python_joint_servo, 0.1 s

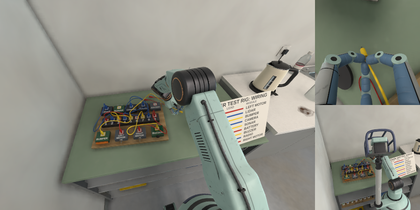R joints -8 50 78 -36 63 -51, 565 -48 908, -8 -53 -84, 14 83 -54, 4, tips 0 -14 138, 8 0 132, -8 0 133. Torso joints 302. Base. Camera 49 196 1554, 67 -12 -73, -18 -98 0
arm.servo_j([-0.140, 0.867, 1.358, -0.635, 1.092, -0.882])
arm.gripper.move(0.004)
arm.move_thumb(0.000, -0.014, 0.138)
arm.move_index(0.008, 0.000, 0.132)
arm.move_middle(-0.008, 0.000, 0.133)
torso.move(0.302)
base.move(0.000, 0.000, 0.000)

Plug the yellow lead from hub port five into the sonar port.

arm.gripper.move(0.000)
arm.move_thumb(0.000, -0.018, 0.140)
arm.move_index(0.000, -0.001, 0.127)
arm.move_middle(0.000, -0.001, 0.128)
